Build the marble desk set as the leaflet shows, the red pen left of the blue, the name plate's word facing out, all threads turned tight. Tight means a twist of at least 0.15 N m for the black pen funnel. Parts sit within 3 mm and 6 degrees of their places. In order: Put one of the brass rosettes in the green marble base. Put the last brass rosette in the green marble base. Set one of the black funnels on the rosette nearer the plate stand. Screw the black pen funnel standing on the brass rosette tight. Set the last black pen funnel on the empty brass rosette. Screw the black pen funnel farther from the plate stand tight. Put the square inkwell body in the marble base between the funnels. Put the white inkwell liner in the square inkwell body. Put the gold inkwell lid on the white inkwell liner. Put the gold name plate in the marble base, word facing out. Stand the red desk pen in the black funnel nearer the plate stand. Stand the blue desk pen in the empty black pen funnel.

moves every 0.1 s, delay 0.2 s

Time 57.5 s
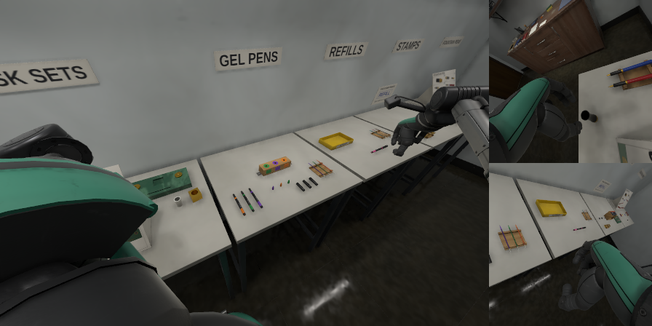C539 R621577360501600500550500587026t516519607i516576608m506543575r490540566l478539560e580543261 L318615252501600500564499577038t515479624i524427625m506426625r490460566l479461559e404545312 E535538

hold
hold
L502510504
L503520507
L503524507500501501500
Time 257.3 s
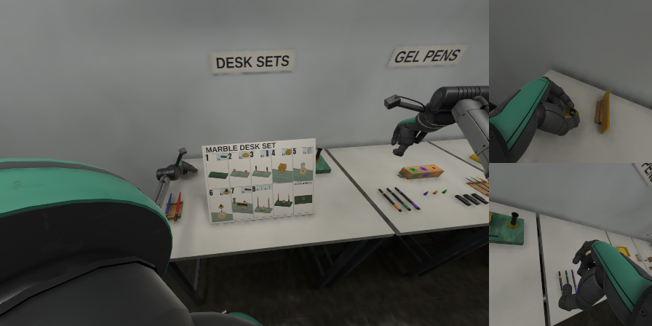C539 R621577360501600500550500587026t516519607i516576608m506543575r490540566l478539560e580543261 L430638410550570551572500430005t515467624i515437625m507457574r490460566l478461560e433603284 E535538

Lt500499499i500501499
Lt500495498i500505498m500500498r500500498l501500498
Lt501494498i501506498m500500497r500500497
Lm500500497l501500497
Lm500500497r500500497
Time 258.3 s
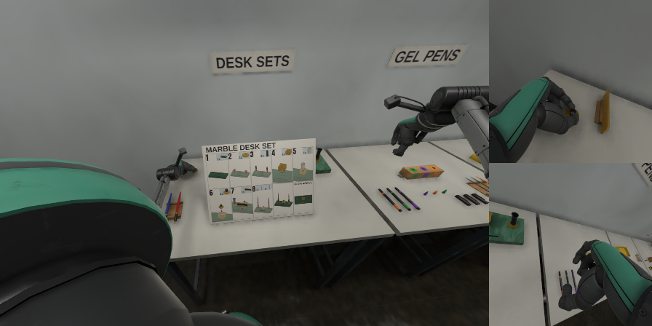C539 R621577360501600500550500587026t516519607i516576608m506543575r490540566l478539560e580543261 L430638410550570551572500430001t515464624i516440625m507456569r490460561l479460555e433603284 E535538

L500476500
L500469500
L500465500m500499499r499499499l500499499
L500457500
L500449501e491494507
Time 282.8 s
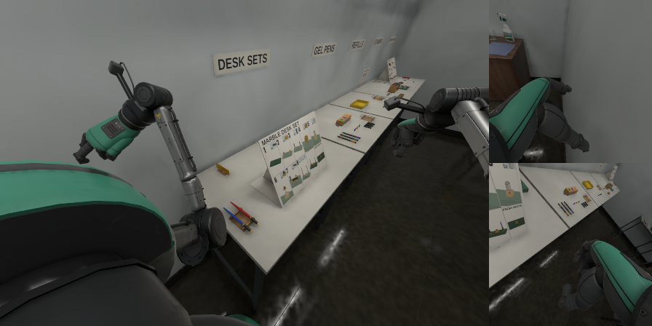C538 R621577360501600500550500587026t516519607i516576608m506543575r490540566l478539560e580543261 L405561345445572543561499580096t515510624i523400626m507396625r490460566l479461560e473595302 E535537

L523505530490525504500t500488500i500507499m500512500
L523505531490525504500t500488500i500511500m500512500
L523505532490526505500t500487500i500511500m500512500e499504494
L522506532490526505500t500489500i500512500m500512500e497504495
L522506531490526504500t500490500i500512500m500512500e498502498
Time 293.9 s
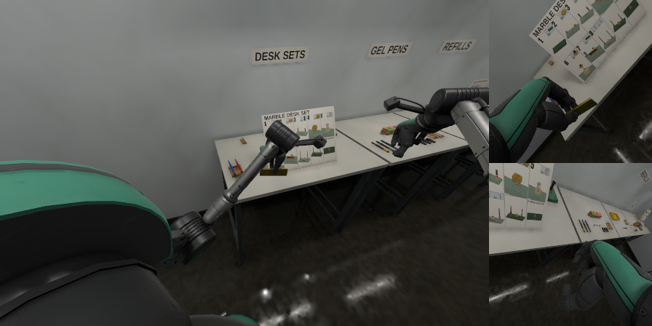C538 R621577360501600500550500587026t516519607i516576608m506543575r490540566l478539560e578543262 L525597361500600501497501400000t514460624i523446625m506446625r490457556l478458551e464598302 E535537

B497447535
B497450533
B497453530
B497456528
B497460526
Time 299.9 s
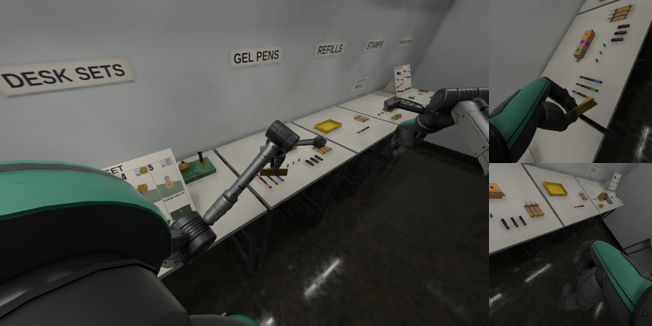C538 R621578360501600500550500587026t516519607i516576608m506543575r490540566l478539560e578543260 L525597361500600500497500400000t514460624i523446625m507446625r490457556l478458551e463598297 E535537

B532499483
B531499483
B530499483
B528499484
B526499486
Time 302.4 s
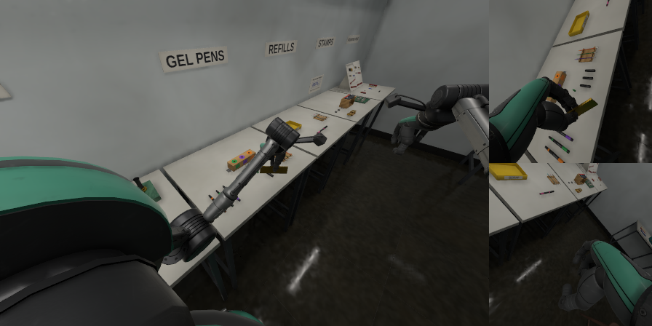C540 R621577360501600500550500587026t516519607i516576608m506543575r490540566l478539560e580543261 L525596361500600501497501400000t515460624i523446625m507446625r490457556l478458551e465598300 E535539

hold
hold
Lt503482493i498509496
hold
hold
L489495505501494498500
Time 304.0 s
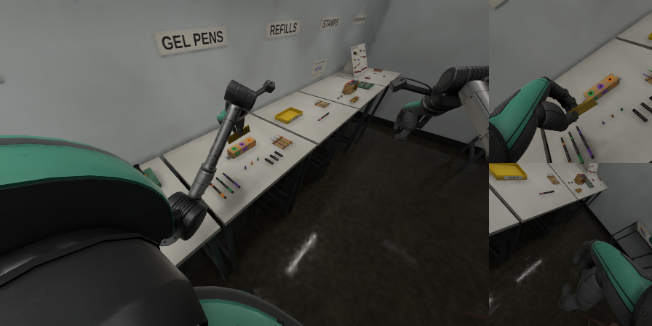C543 R621576361501600500550500587026t516519607i516576608m506543575r490540566l478539560e580542262 L489581381515597519559507420000t515460624i523446625m507446625r490457556l478458551e458595303 E535542

L452483522506473492500
L452485519506473493500
L452487515506474493500e510491509
L452490511505474493500e523492506
L454493507505474492500e529490506
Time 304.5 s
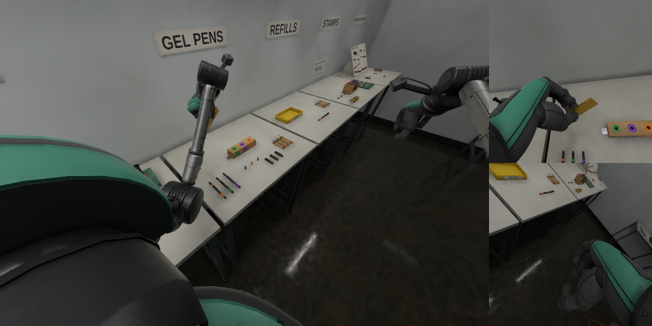C543 R621576361501600500550500587026t516519607i516576608m506543575r490540566l478539560e580542262 L463572393516591538591501459000t515460624i523446625m507446625r490457556l478458551e457590309 E535542

L454496503505474493500e527488507
L454499500504473493500e514488509
L454501497504473493500e502490510
L453502494504473493500e504488509
L453505490503473493500e504488509
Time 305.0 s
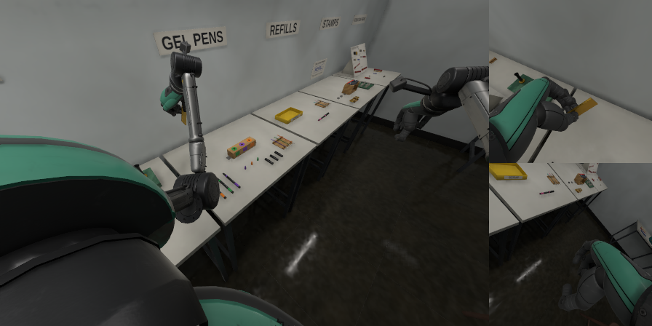C543 R621576361501600500550500587026t516519607i516576608m506543575r490540566l478539560e579542262 L436569397508585551599487506000t515460624i523446625m507446625r490457556l478458551e468585313 E535542

L455507487503474493500e505486509
L455509485503474493500e502487510
L455509484503473493500e503483512
L455511482503473493500e504479514
L457512482503473493500e496481513
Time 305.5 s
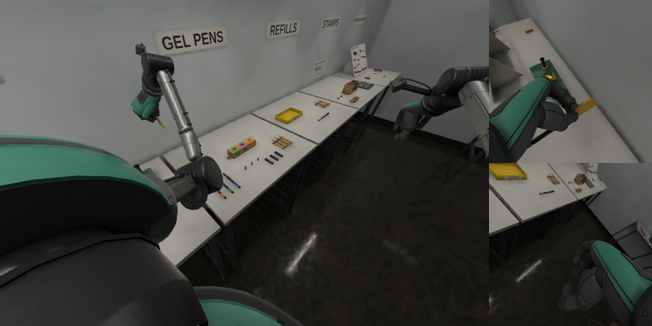C543 R621576361501600500550500587026t516519607i516576608m506543575r490540566l478539560e580542262 L410572392492582557581472551000t515460624i523446625m507446625r490457556l478458551e470578319 E535542

L460515480502473493500
L464517479501473493500e485486510
L470520477500473493500e489484510
L475523476498473493500e490483509
L481526475497474492500e490485508
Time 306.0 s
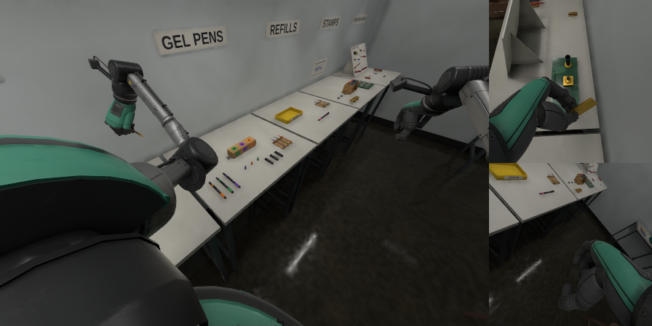C543 R621576361501600500550500587026t516519607i516576608m506543575r490540566l478539560e580541262 L387581381476582552542461582000t515460624i523446625m507446625r490457556l478458551e466569325 E535542

L486528473497474492500e490486507
L491533471496474492500e490490505
L495535470494474492500e489490505
L499537469493474491500e487492504
L501538469494475491500e484493503
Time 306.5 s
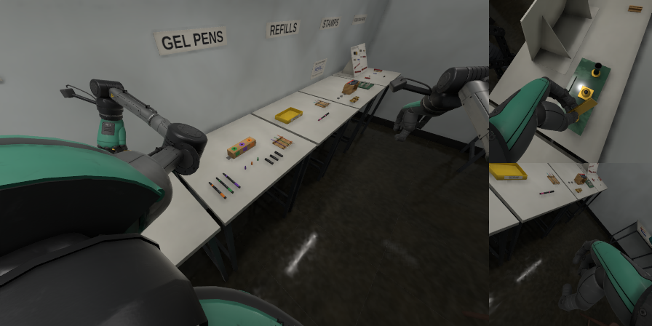C543 R621576361501600500550500587026t516519607i516576608m506543575r490540566l478539560e580542262 L377596366467589532491463592000t515460624i523446625m507446625r490457556l478458551e461561329 E535542

L500536470494476492500e482494502
L500533473494478492500e480499499
L501525480496483494500
L500515487497489496500
L500507493
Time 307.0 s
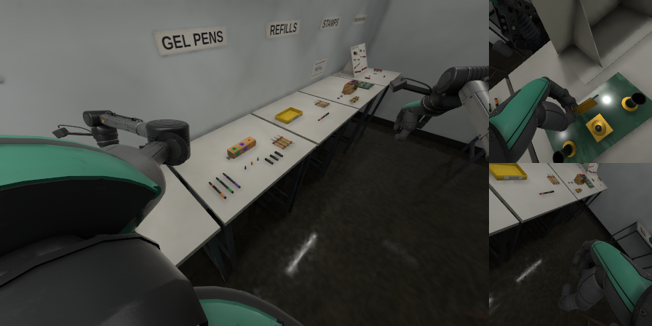C543 R621576361501600500550500587026t516519607i516576608m506543575r490540566l478539560e580542262 L378617349473596507445479581000t515460624i523446625m507446625r490457556l478458551e452558330 E535542

L500502497
L501500500500500500500
hold
hold
L494503495498500499500e492496501
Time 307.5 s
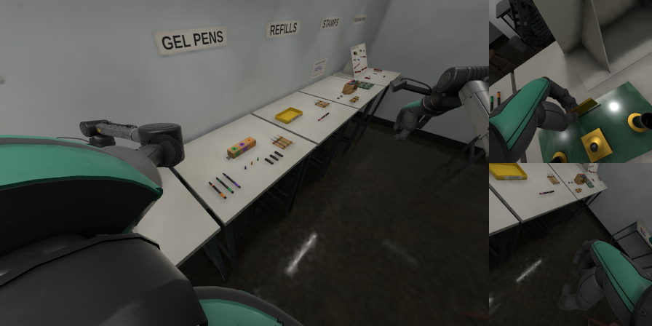C543 R621576361501600500550500587026t516519607i516576608m506543575r490540566l478539560e580542262 L378621346476597501437483576000t515460624i523446625m507446625r490457556l478458551e449560330 E535542

L490507492496500497500e484494500
L492511493e485498499
L496512496499500499500
L499508498
hold
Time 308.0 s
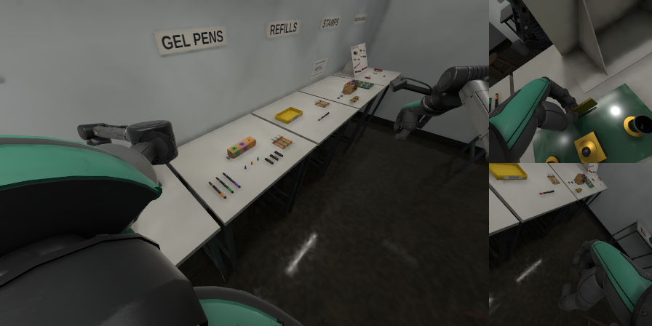C543 R621576361501600500550500587026t516519607i516576608m506543575r490540566l478539560e580541262 L375624343478598498436488576000t515460624i523446625m507446625r490457556l478458551e444558330 E535542

L500499500
hold
Li498508497
L500500500499501500500
hold
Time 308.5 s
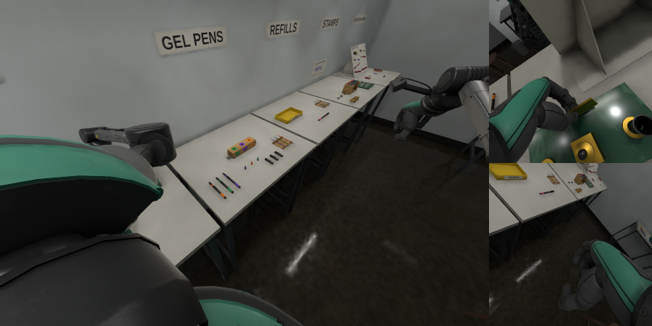C543 R621576361501600500550500587026t516519607i516576608m506543575r490540566l478539560e580542262 L375626343479598498436488576000t515460624i523446625m507446625r490457556l478458551e443559329 E535542

L501501500
L501502500
L500503499
L500502499
L501502499
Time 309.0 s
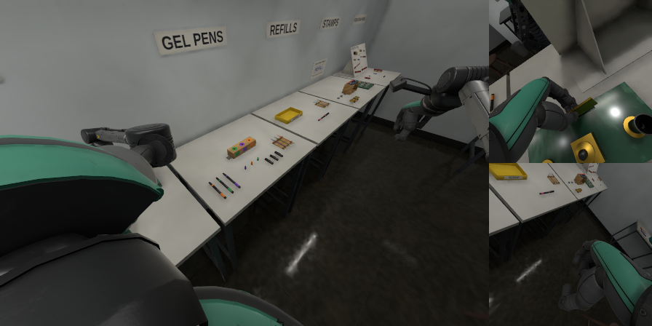C543 R621576361501600500550500587026t516519607i516576608m506543575r490540566l478539560e580542262 L375627343478598497437489577000t515460624i523446625m507446625r490457556l478458551e443559329 E535542

L502502500
L502502500
L503501500
L503500500
L503500501
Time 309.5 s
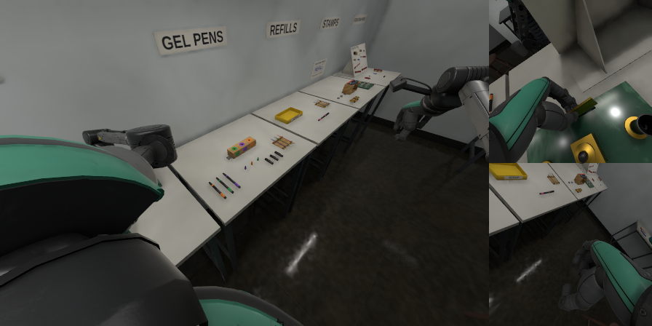C543 R621576361501600500550500587026t516519607i516576608m506543575r490540566l478539560e580542262 L376629343478598497437489577000t515460624i523446625m507446625r490457556l478458551e443560329 E535542

L503500501
L503500501
L502500501
L501500501499500499500
L501500502497500497500
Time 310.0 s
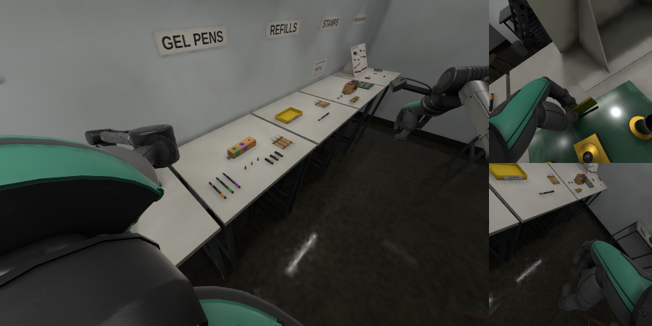C543 R621576361501600500550500587026t516519607i516576608m506543575r490540566l478539560e580542262 L377629343478598497437489577000t516460624i523446625m507447625r490457556l478458551e445560329 E535542

L500500503495499496500
L498501504494499495500
L498501504495499495500
L498501504496500496500
L499500503497500496500t501482492m498509495
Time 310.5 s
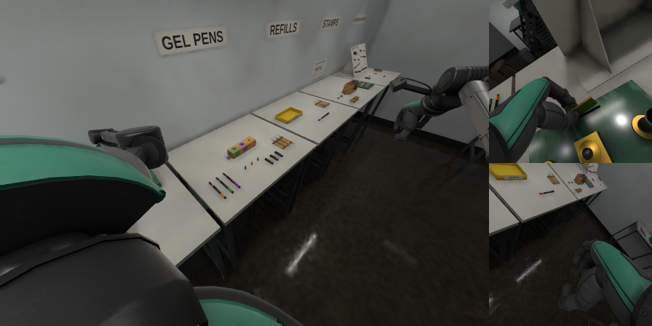C543 R621576361501600500550500587026t516519607i516576608m506543575r490540566l478539560e580542262 L377629345485598489436499577000t516460624i523446626m507447625r490457556l478458551e438560327 E535542

L500501502498499496500
L499503502500500497500
L499504501503500496500
L499504500505500494500
L499505498506500493500
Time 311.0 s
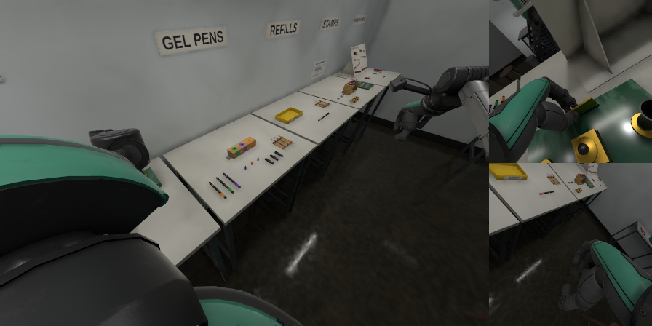C543 R621576361501600500550500587026t516519607i516576608m506543575r490540566l478539560e580542262 L377630346491599485436506576000t515460624i523445626m506446625r490457556l478458551e427560324 E535542

L498506498506500493500
L498506498505500495500
L498504499503500497500
L499502500502500498500
hold
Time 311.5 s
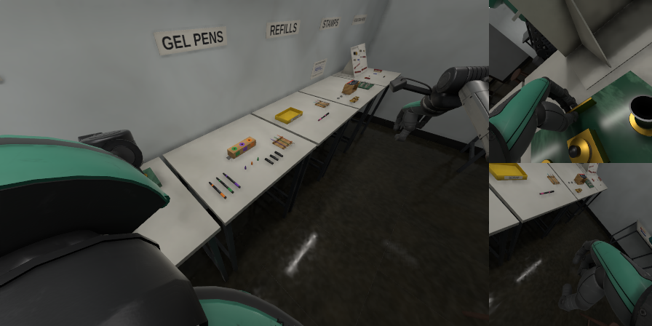C543 R621576361501600500550500587026t516519607i516576608m506543575r490540566l478539560e580542262 L376632345502600494436506577000t515460624i523446625m506446625r490457556l478458551e423560322 E535542

hold
L501501500t500491497i500505498m500505498
Lt501500500i500500501m500501500
Lt500501500i500499500m500499500
Lt500501500i499498500m500498500
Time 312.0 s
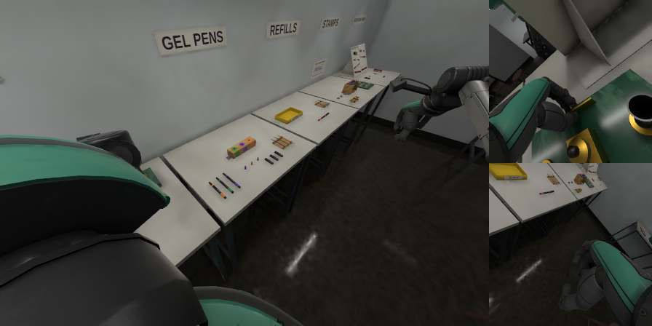C543 R621576361501600500550500587026t516519607i516576608m506543575r490540566l478539560e580542262 L376633345503600496436506577000t515460624i524446625m506446625r490457556l478458551e422560322 E535542

Lt500501499i499498499m500498499
Lt500502500i500497500m500497500
Lt500507500i500493500m500493500r500502503l501502502
Li501494500r500503504l500501503
Lr500502506l501502505
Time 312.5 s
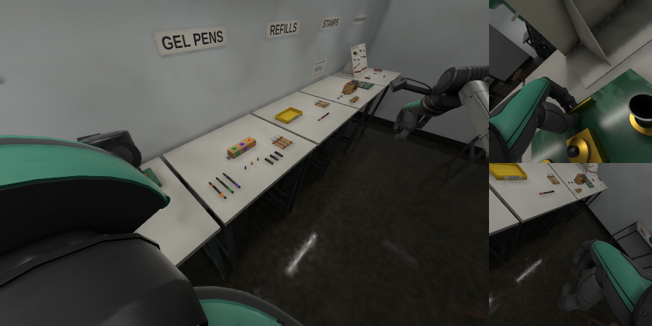C543 R621576361501600500550500587026t516519607i516576608m506543575r490540566l478539560e580542262 L376633345503600496436505577006t515463624i523442626m506443625r490457556l478458551e423560322 E535542

hold
L500493500
L500482500r500500502l500500502
L500475500r500500502
L500473500r500500502l500500502e510485509
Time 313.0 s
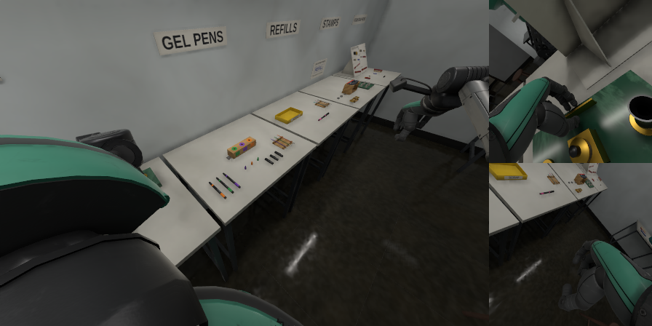C543 R621576361501600500550500587026t516519607i516576608m506543575r490540566l478539560e580542262 L376631345503600495436506577017t515469624i524437626m506437625r490460563l479460556e423560322 E535542

L500480500r500500502e506486507
L500491499r500500502
Ll501500501
hold
hold
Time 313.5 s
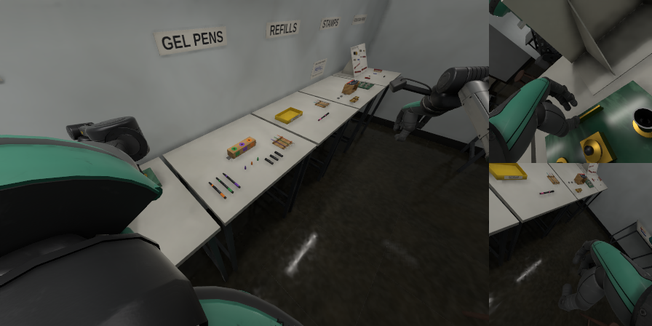C543 R621576361501600500550500587026t516519607i516576608m506543575r490540566l478539560e580542262 L376621345503600496436505577017t515469624i524437626m506437625r490460566l478460559e428554326 E535542

Lt500501500
R500498498 L501498500500501501500
R497493491 L508490498501506504500e526492513
R492487482e515532486 L516480497503512507500e553481520
R489481472e518534481 L526469495504517511500e573476519
R486476465e516530480 L531462492505521514500e584481510
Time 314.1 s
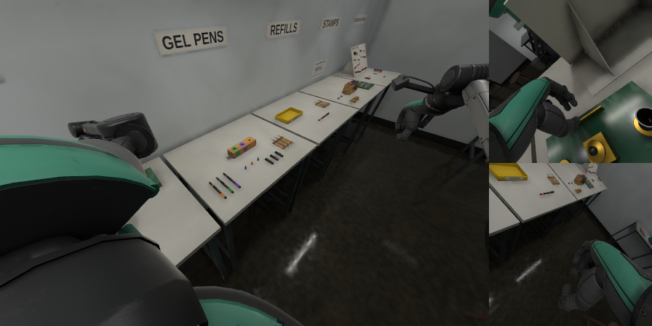C543 R620573358501600500550500587026t516519607i516576608m506543575r490540566l478539560e582545260 L378619344499600497441502581018t515470624i524437626m506437625r490460566l479460559e433553328 E535542

R485474464e517520480 L533459491505523515500e586487498
R485476467e520509481 L532459490505523515500e580492487
R487481475e519500484 L531460491505523515500
R491487483e515497488 L531462491505523515500e568507469
R496493491e508497494 L531462491504522515500e561523462
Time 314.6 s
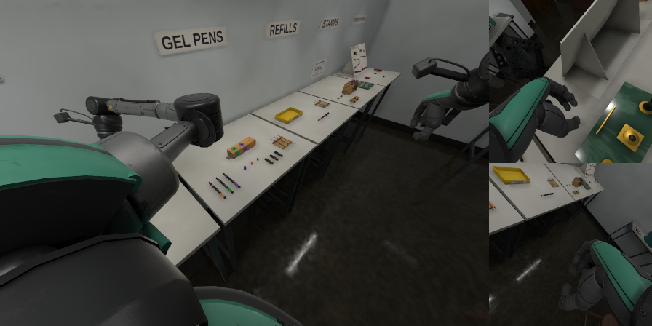C543 R612561342501600500550499587026t516518607i516576608m506543575r490540566l478539560e591559250 L392599341475596513479482596018t515470624i524437626m506437625r490460566l479460559e475544331 E535542

Re503498498 L531463491504522515500e551534456
L531463491505523514500e540540452
L530463491505523514500e530541450
L528465493505522514500e513550453
L527466497505523514500e495558459
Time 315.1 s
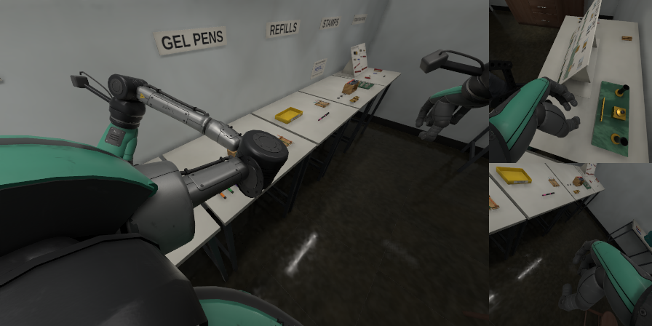C543 R611559338501600500550500587026t516518607i516576608m506543575r490540566l478539560e595558246 L408577336460584536527473592018t515470624i524437626m506437625r490460566l479460559e505556310 E535542

L525469506504524514500e487550468
L522473517503524514500e484537478
L517478531502523514500e475531492
L512483543501523513500e464529506
L506490553499521511500e453527517
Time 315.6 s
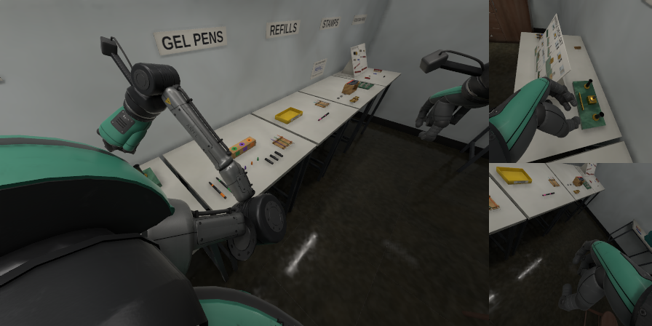C543 R611559338501600500550500587026t516518607i516576608m506543575r490540566l478539560e595558246 L422560341461570560569479569018t515470624i524437626m506437625r490460566l479460559e505580290 E535542

L501495558498518510500e444522524
L499497556498515508500e447514523
L498499550498513507500e464504518
L499499538499510505500e482498512
L499499525500507503500
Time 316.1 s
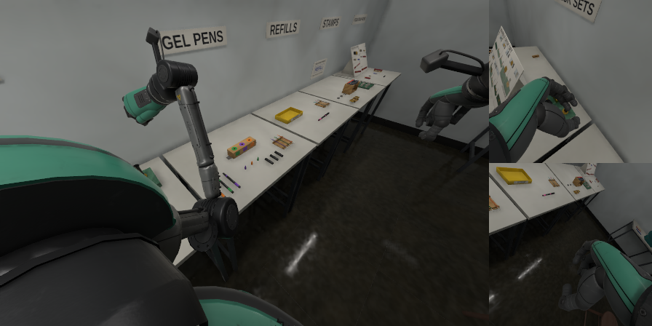C543 R611559338501600500550500587026t516518607i516576608m506543575r490540566l478539560e595558246 L425555370470565570591496542018t515470624i524437626m506437625r490460566l479460559e481593298 E535542

L499498512
L499499504
L499500500500501500500
hold
hold
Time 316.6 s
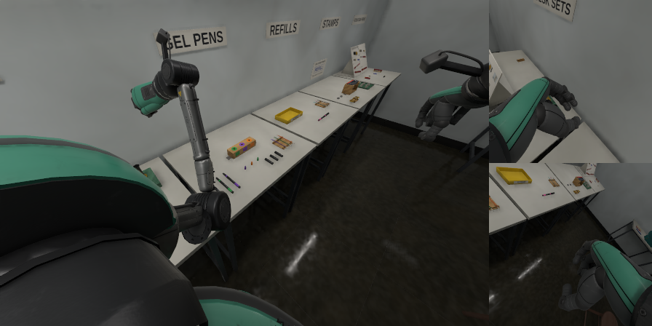C543 R611559338501600500550500587026t516518607i516576608m506543575r490540566l478539560e595558246 L424555379474565572594500534018t515470624i524437626m506437625r490460566l479460559e475592303 E535542

B500500501
B495499507
B487498519
L498499498 B478496534
B469495547
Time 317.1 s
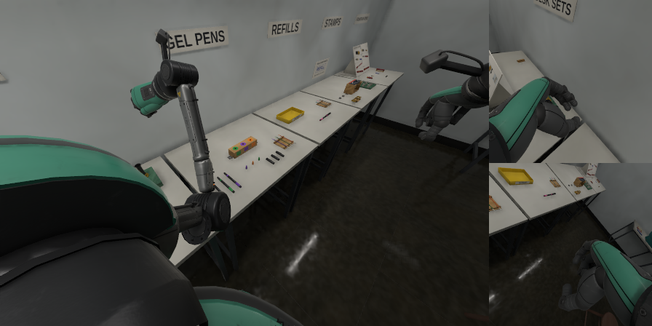C543 R611560338500600499550500587026t516518607i516576608m506543575r490540566l478539560e594558245 L424555379474565572594501533018t515470624i524437626m506437625r490460566l479460559e476592302 E535542

B462493557
R497497496 B457492565
B454491570
B453490573
B453490572
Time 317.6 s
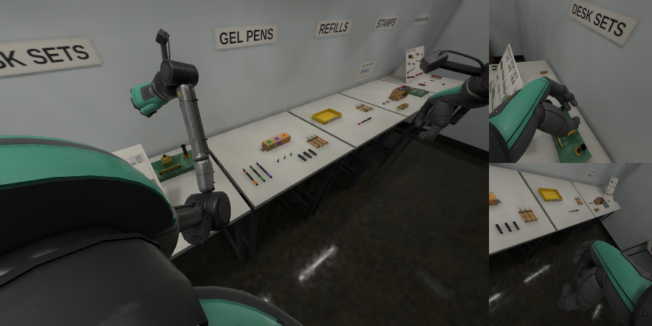C543 R611559338501600500550500587026t516518607i516576608m506543575r490540566l478539560e597558246 L424555379474565572594500533018t515470624i524437626m506437625r490460566l479460559e479592305 E535542

B455491569
B460492562
B466493553
B473495542
B481497529
